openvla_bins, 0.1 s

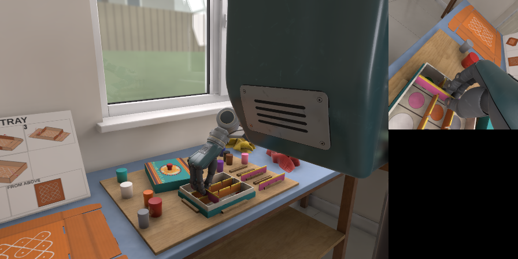R 29 179 757, -2 98 21, -79 11 -60, 0, tips 16 41 125, 24 54 125, 7 54 125, -10 41 58, -22 41 52. Base. Camera 422, -1 -97 -26

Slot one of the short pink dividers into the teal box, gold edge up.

128 131 129 128 128 128 0 128 128 128 128 128 128 128 128 128 128 128 128 128 128 128 128 128 128
